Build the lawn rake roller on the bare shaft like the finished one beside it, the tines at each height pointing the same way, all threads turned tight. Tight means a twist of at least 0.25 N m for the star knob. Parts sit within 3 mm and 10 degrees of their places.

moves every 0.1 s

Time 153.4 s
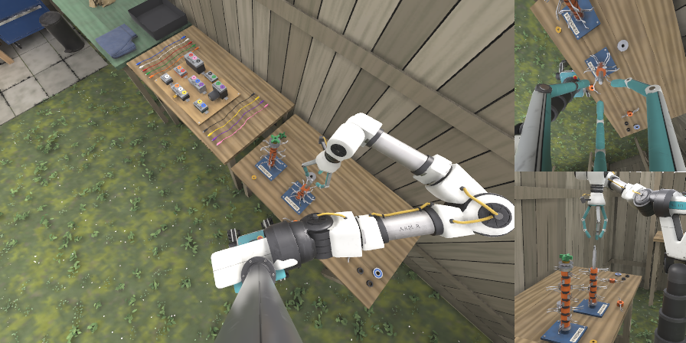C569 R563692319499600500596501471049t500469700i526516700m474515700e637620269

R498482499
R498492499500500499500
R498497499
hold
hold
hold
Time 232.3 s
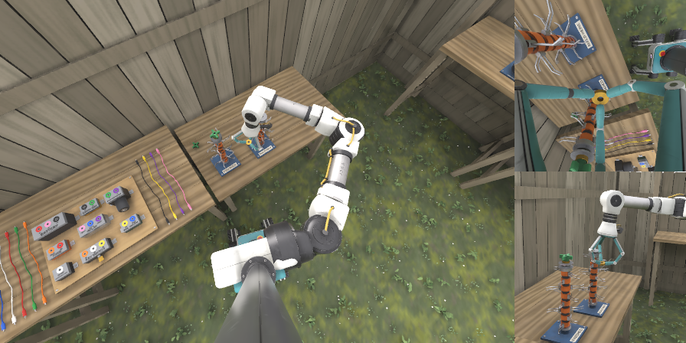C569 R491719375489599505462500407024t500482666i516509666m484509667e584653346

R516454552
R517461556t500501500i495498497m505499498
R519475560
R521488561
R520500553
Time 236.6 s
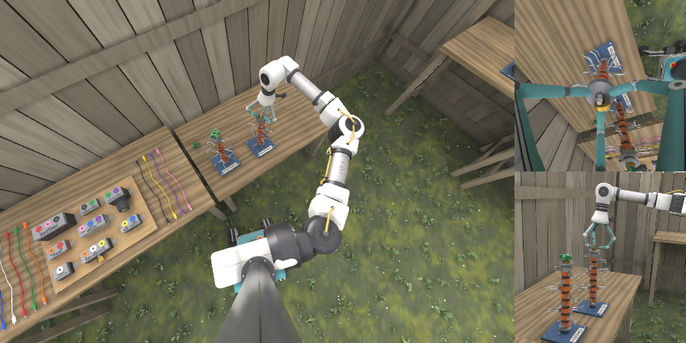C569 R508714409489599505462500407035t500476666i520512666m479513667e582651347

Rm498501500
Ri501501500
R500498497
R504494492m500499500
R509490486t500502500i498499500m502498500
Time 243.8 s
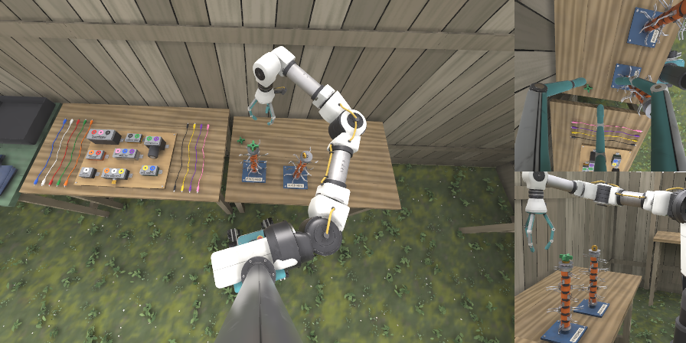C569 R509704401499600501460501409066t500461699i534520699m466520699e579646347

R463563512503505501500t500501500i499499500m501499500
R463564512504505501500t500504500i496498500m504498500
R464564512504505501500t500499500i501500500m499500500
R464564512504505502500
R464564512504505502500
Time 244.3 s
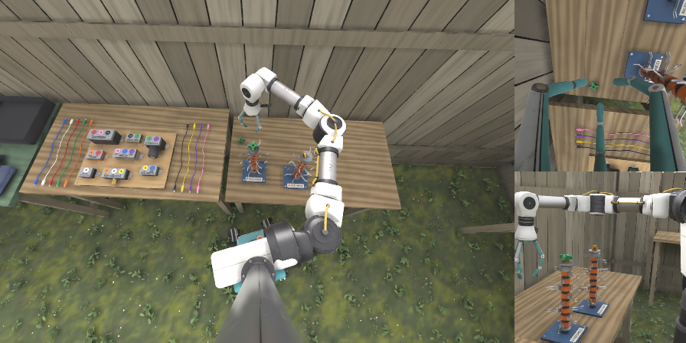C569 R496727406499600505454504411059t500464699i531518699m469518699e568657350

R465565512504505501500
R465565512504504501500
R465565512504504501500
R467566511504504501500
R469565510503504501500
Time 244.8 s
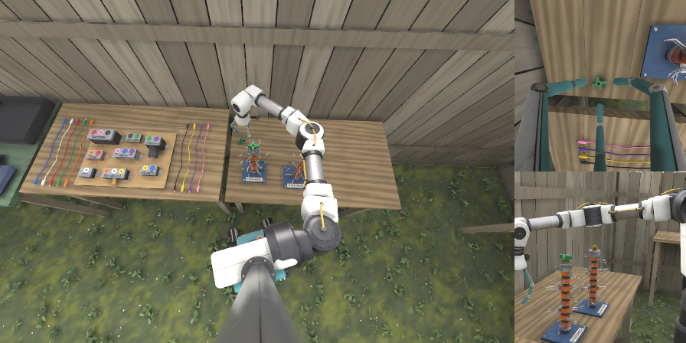C569 R481756413498600510448507415062t500463699i532518699m468518699e552670351

R475558508
R481547506
R489530503502501500500
hold
hold
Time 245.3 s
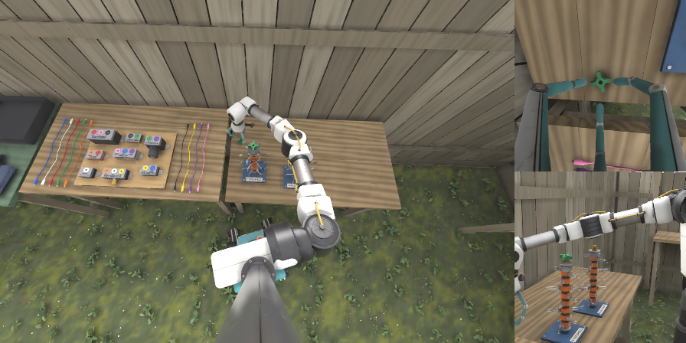C569 R474774415498599511446508417062t500463699i532518699m468518699e540678348

hold
hold
hold
R499505497
R499512496
R498519495
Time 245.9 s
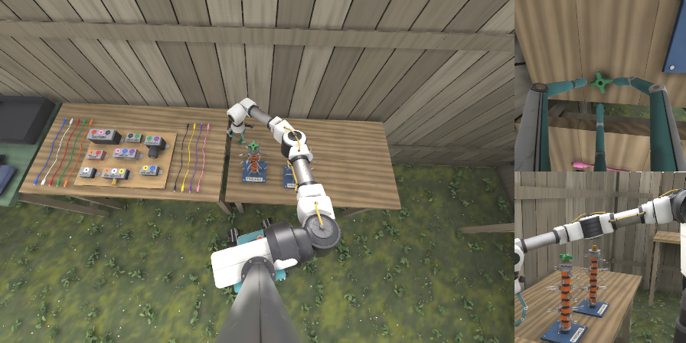C569 R474776415498599512445509417062t500463699i532518699m468518699e540679348

R498523495
R498523496
R499520496t500503500i498499500m502499500
R500514497500501500500t500508500i493496500m507497500
R500507498t500512500i490494500m510495500
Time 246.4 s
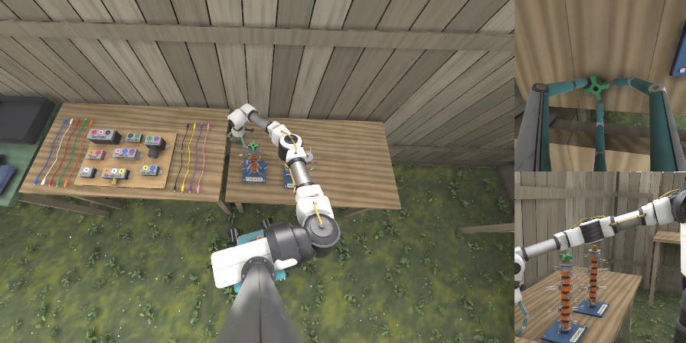C569 R474784414498599512445509417056t500466699i530517699m470517699e537684347

Rt500512500i490494500m510495500
Rt500502500i498499500m502499500
Rt500507498i490495497m510494497
Rt500515495i480489493m519488493
Rt500521493i474485490m525485490
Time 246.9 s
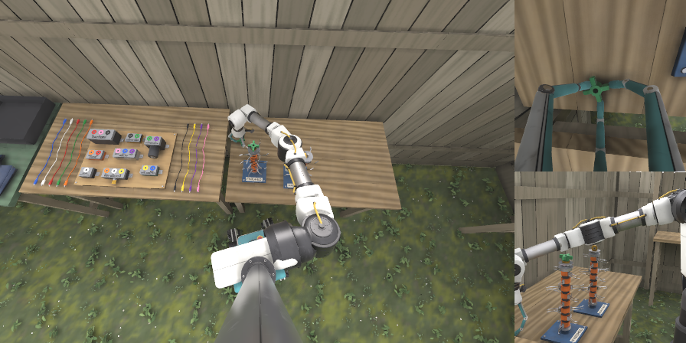C569 R474785414498599512445509417037t500475699i521512699m478513699e536684346

Rt500519494i476486491m524485491
hold
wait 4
R500485498
R501471498
R503452497500498500500m523483491
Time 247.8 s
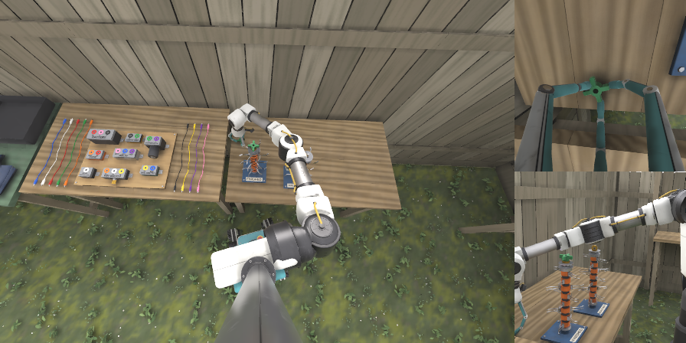C569 R474784414498599512445509417037t500476698i521513699m478514698e538682347

R506440494500497500500
R509432491500495500500
R512428488500494500500
R517427485500492500500
R520428482500492500500
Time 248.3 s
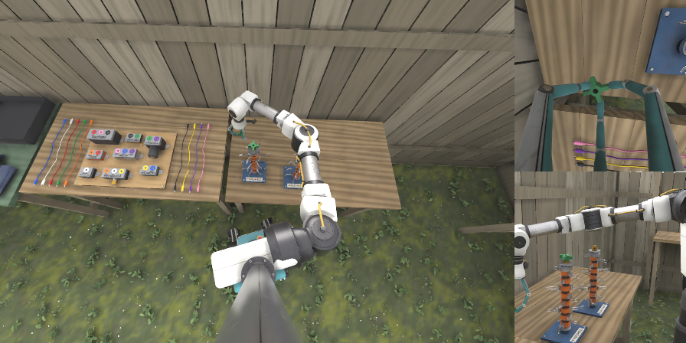C569 R477757411497599512450509414037t500476698i521513698m478513698e552670351

R525431479499491500500
R528434476499491500500i478485492
R532437472499491499500
R535440469499490499500e547471492
R539443466499490499500
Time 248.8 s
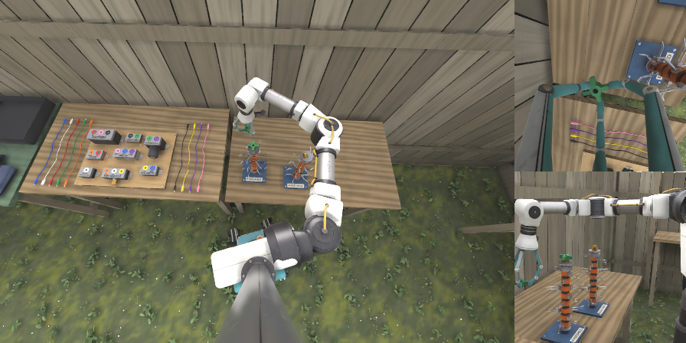C569 R488731402495599512461509408037t500476698i521512699m478513698e570658350

R542447465499490500500
R545451463499490500500
R546455461500490500500
R548458459500490499500
R550462457499490499500
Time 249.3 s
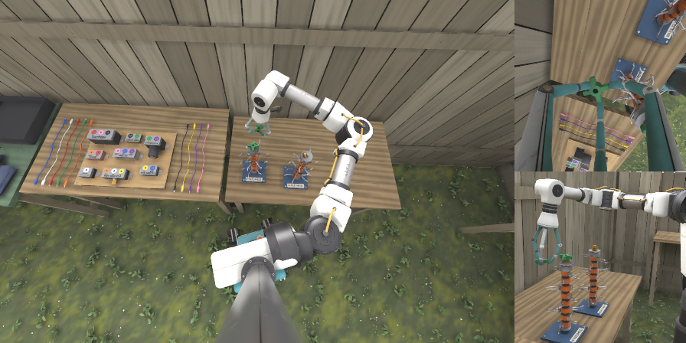C569 R506712388493599511474509404037t500476698i521512699m478513698e591650343

R551466456499490499500
R553470455499490499500m523482491
R554474454499490500500
R555478453499491500500
R556482452499491500500
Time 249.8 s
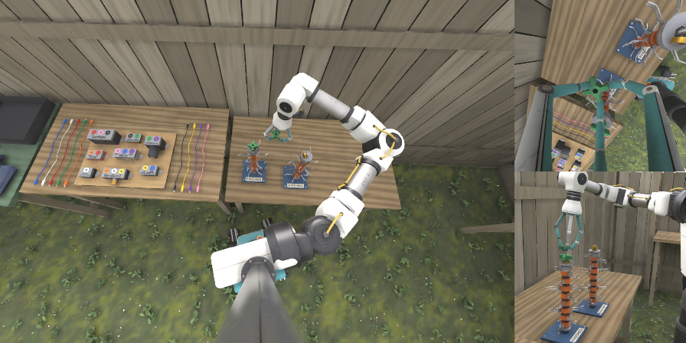C569 R527701371492599510487509401037t500476698i521512699m478513698e612647328

R556486452499492499500
R556491452500492499500
R555495453499493499500
R548500458499495499500
R538503465
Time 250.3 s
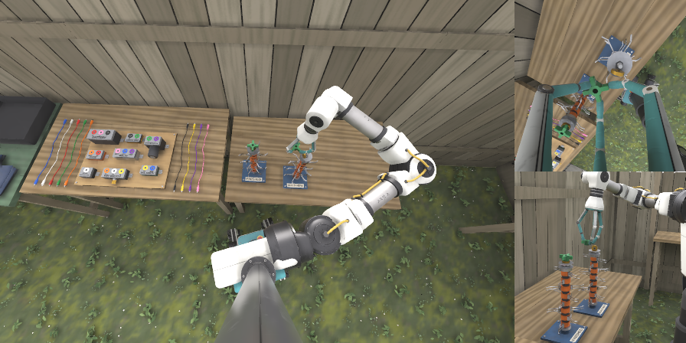C569 R548698353491599509498509400037t500475698i521512699m478513698e630648306

R523503478
R511501488500499500500
hold
hold
Ri479485492
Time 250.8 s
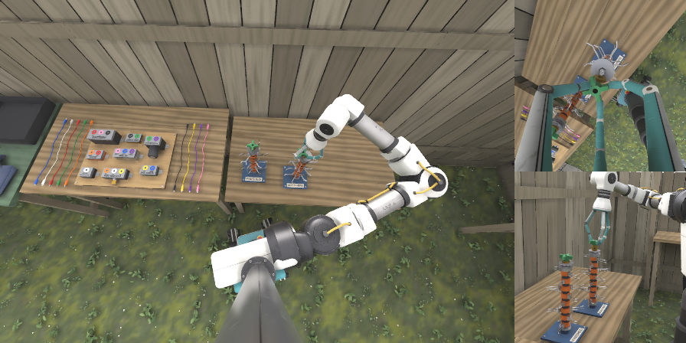C569 R554699348491599509499509400037t500475698i521512699m478513698e634649297

hold
R500499499
R506500500
R513501501
R518502502
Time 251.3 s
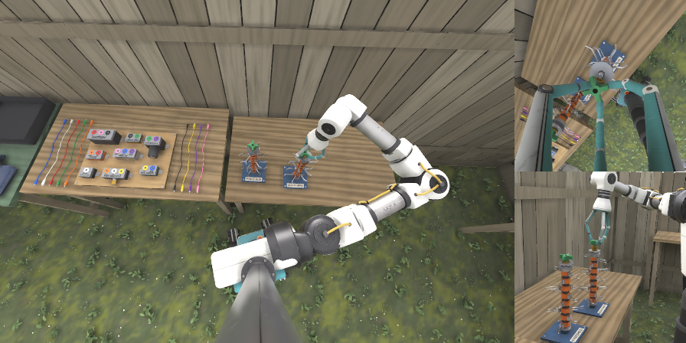C569 R556699348491599509499509400037t500475698i521512699m478513698e635649296

R519502503
R514501502
hold
hold
hold
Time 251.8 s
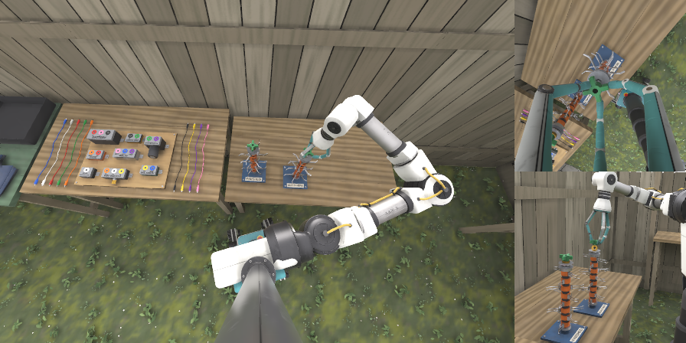C569 R561700349491599509499509400037t500475698i521512698m478512698e636649292

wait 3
R499500499
hold
hold
R498503499
R498506499
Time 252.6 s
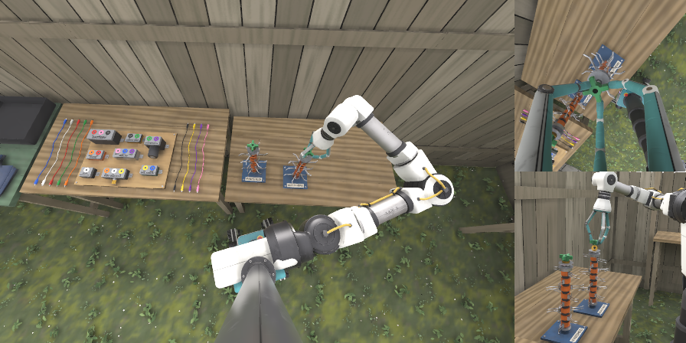C569 R561700350491599509499509400037t500475698i521512698m478512698e636649292

R498508498
R499510499
R500510499i479485492m522483492
hold
Ri477488492m523487493
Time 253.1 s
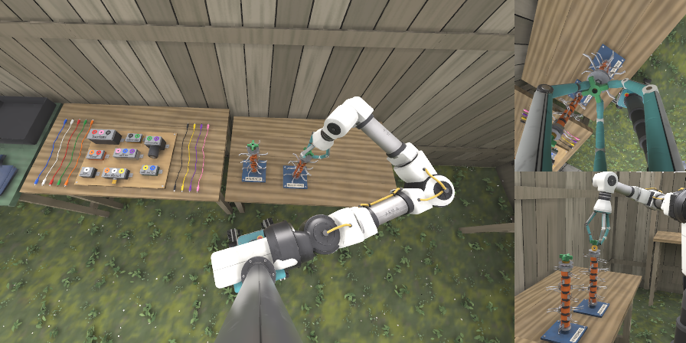C569 R562701350491599510499510400036t500474698i521510698m479512697e637649292

hold
hold
hold
R498500499
R498494499
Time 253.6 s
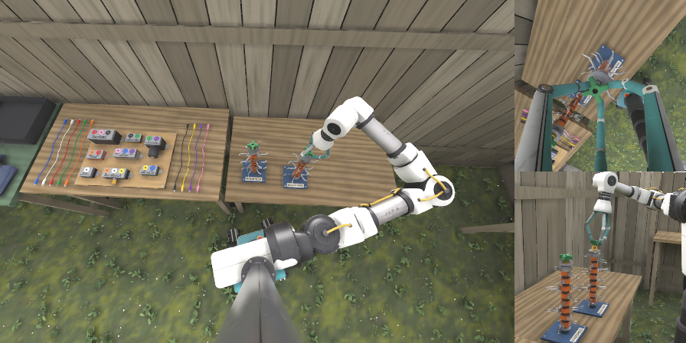C569 R562701350491599510499510400036t500475698i521511698m479514698e637649291

R498494499
R497495499
R492496497m524485491
R485497496
R480498495
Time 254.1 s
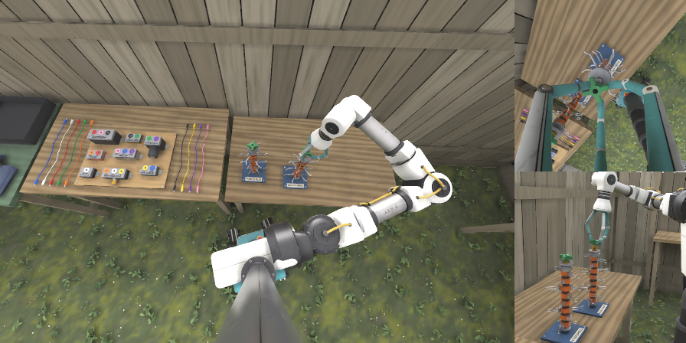C569 R559700349491599509499509400036t500475698i521512698m479514698e636649293

R478498495
R483498496
hold
hold
hold
R499499498
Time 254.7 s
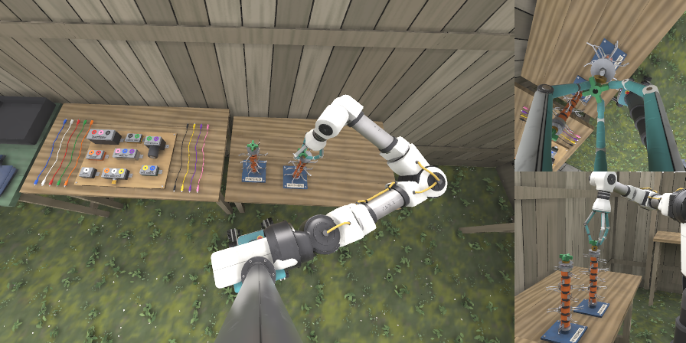C569 R554700348491599509499509400036t500475698i521512698m479514698e634649298

hold
R500499498
R506500500
R512501501
R518501502
R519502502
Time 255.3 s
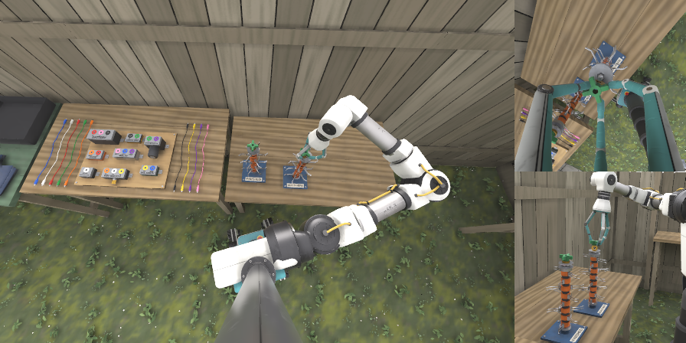C569 R557700349491599509499509400036t500475698i521512698m479514698e635649295

R514501501
hold
hold
hold
hold
R500501500
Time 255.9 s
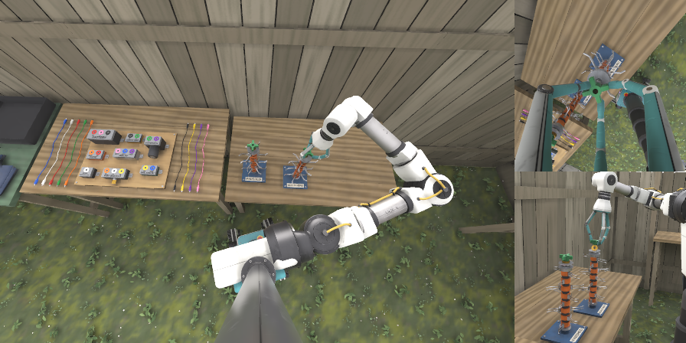C569 R561700349491599509499509400036t500475698i521512698m479514698e637649292

R501501501
hold
R500501500
Rt500518495i478486492m525485490
hold
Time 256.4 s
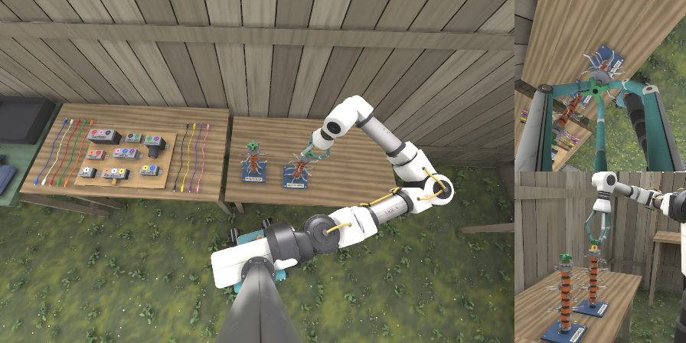C569 R561701350491599509499509400036t500475698i521511698m479514698e637649292

hold
R500506499
R500509499
R500510498
Rm522485492
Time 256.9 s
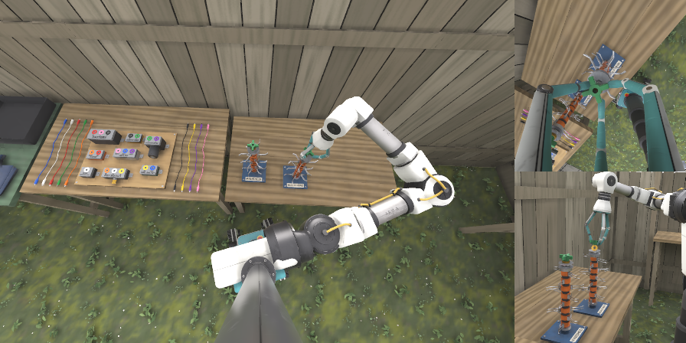C569 R562702350491599509499509400028t500477698i519513698m489509695e637649292

R500508499
Ri481480491m505494499
Ri482478491
hold
Ri483477491
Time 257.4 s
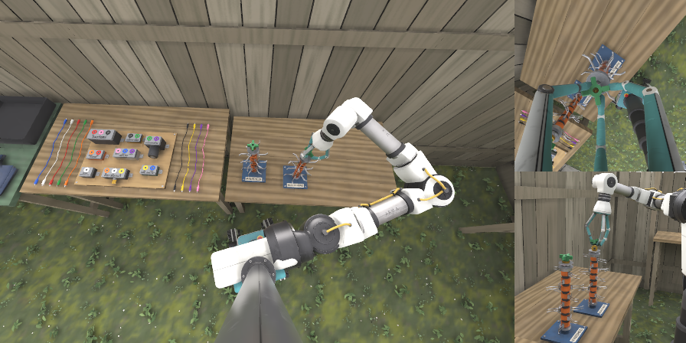C569 R562703350491599509499509400026t500477697i517514698m490508695e637649291

Ri484476491
Ri484475491m506495499
Ri485475491
R499500500
R499497500i486475491m505496498
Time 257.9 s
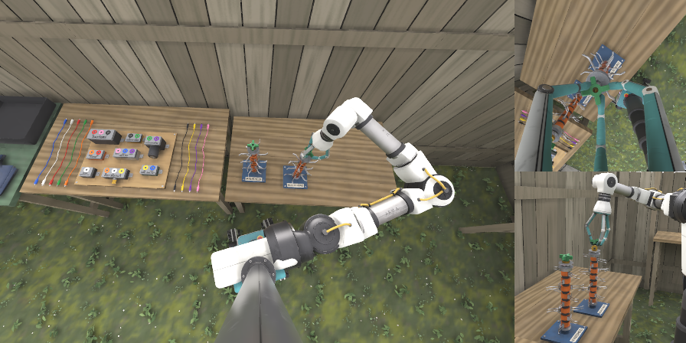C569 R562702350491599509499509400026t500476698i519512698m491508695e637649291

R499494500i486474491m504496499
R499491500
R499486499t501519495m502497500
R499482498
R498479498t501519494i484477491m501498499
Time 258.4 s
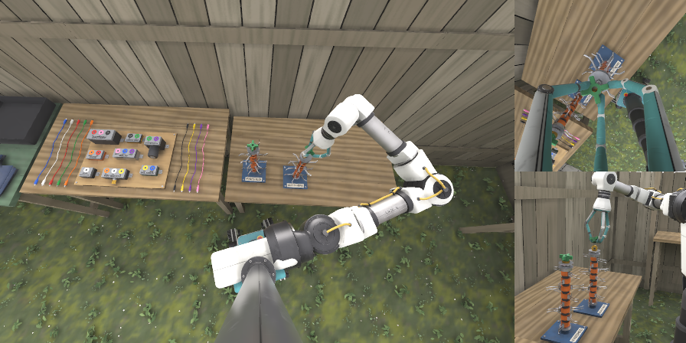C569 R562698350491599509499509400027t500475698i520510698m491507696e636649292

R498478498
R499482499t501519494m500497499
hold
Rt501519494i483478491m499498500
hold
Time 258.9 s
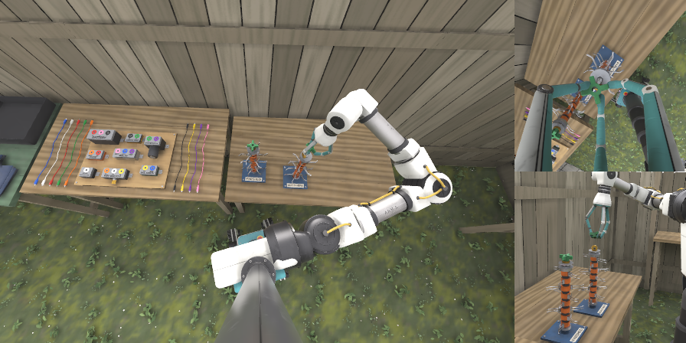C569 R562694350491599509499509400027t500475698i520510698m491507695e636648293

hold
R504491504t501519495m499498501
R512486511t501519495i483478491m498498501
R525489523500499499500t501519494
R537498534500498498500t501519494m500497499
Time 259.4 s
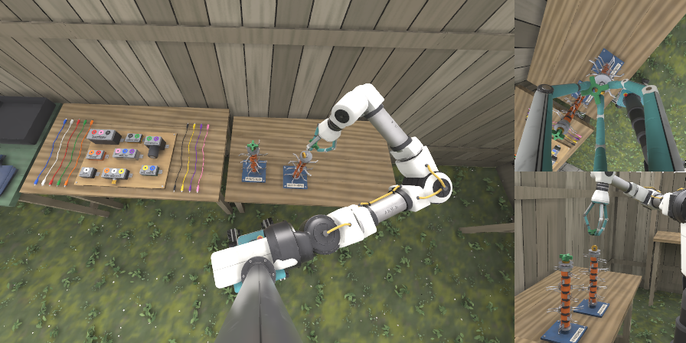C569 R566691354491599509500509400028t500475698i520511698m488508697e636648294

R545511541500496497500t501519494i482477490
R548521543501495496500t501519494m501498499
R547530542502494494500t501519495i483477491
R545535541502493493500t501519495i483478491
R543540539502492493500t501519495
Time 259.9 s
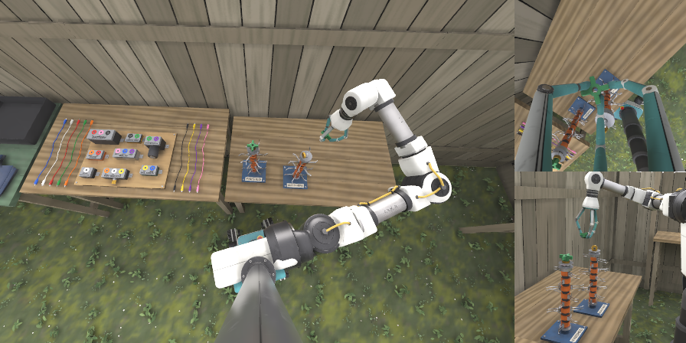C569 R585701372497600509508509401028t500476698i520511698m489507696e636649293

R541543538503491493500t501519495
R539548535503491493500t501519495i482477491
R537550532503491493500t501519494
R534554530503491493500
R531556528504491493500e497505509
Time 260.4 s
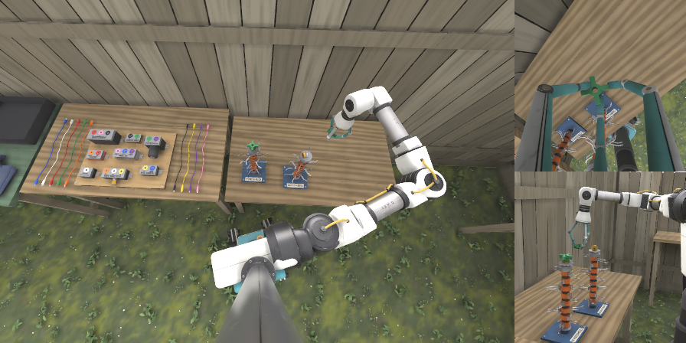C569 R601721386504599511521510403028t500476698i520511698m489507696e634652296

R528560525504491492500e497506509
R525562522504491493500e496506510
R523564519504491493500
R520565517504491493500
R517567514504491494500
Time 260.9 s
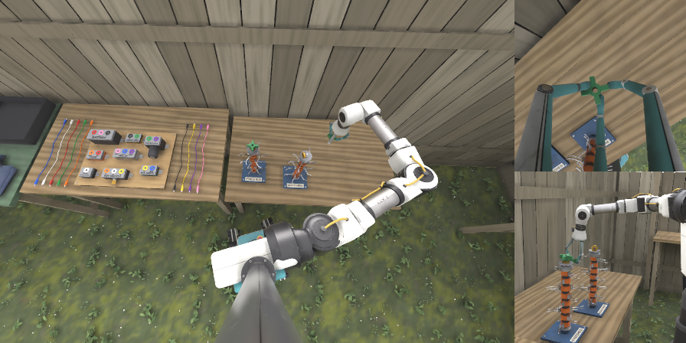C569 R611746395512598517534512407028t500476698i520511698m488507696e632654300

R514569511504492494500
R510570508504493495500
R507568505504494496500
R504560502503495497500t501519494m500499500
R502548500t501519494e489515515
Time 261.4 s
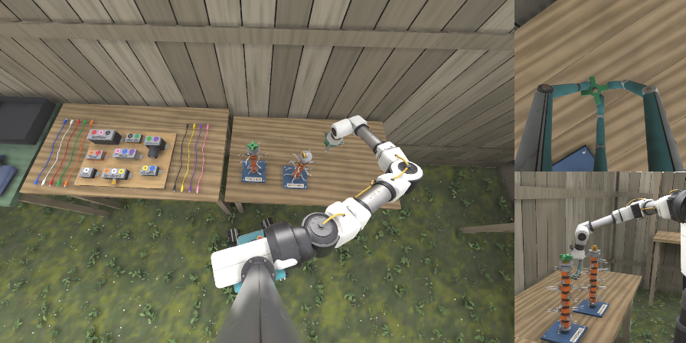C569 R615771398515596521542513410028t500476698i520511698m488508696e628661306

R500535499t501519495i483477491
R499524499t501519495m501499500
R499518498
R500516498
R499515498
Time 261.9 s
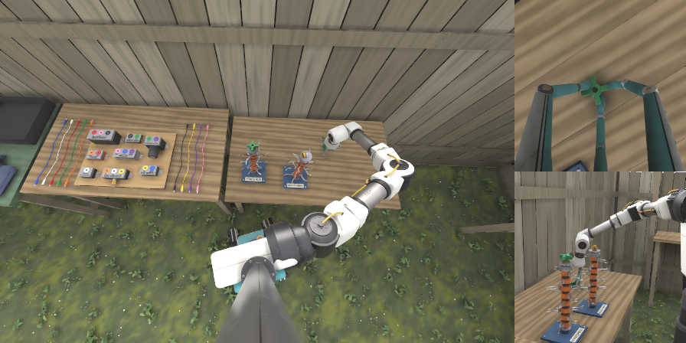C569 R615784399516596522543514411028t500476698i520511698m488508697e626665309

R499513499t501515496i485486494
R499508499t500505499i496494498m500499500
Rt500499500i501500500m499500500
Rt500498500i502499500m499501500
Rt500498500i502500500m498501500
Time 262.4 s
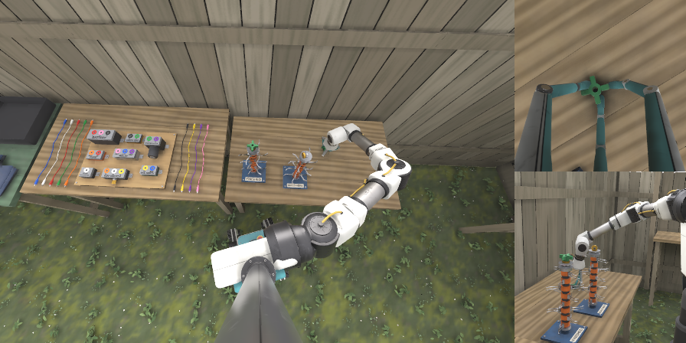C569 R615787399516596522543514411031t500473698i521513698m488508697e625666311

Rt500498500i502500500m497502500
Rt500494500i505502500m491505501
Rt500487501i510505501m479511503
Rt500490501m475513503
Rt500496501i506504501m474513503
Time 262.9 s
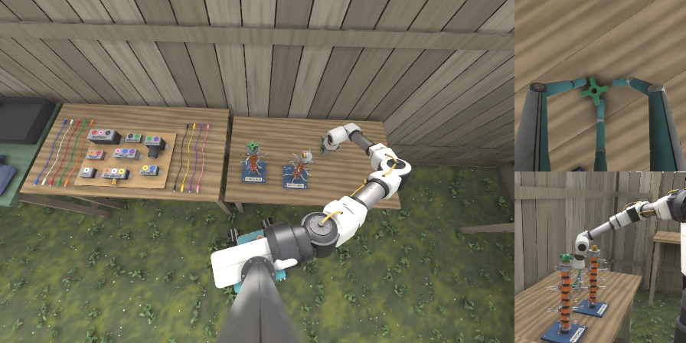C569 R615786399516596523543514411055t500461699i531517699m478514697e625666311

Rm475512503
Rm476512503
Rm477511503
R499502497m478511504
R499501497m479511504
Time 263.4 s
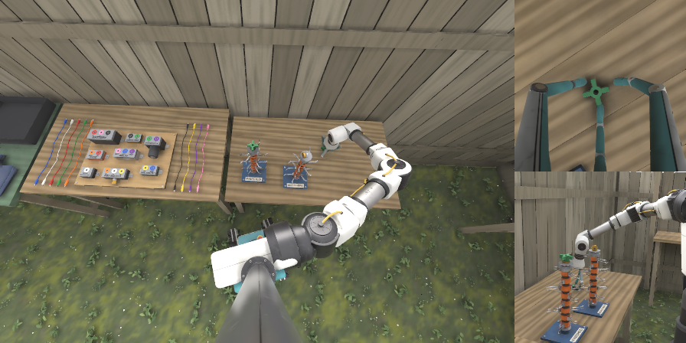C569 R615785400515596522543514411061t500462699i532518699m469518697e625666311

R499500497
R499499497500499499500m481510504
R500495497498497500500
R500490498497494501500
R501482498494491503500m488507502
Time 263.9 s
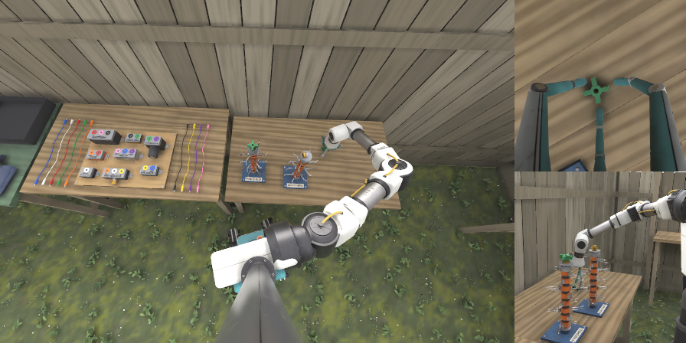C569 R615783399514597520546512412073t500462699i532518699m453526702e625665310

R502475500492489504500m495504501
R502471501492489505500m510495499
R500474501493490504500m516492498
R499483500496493503500m514492498
R499490499m508496498
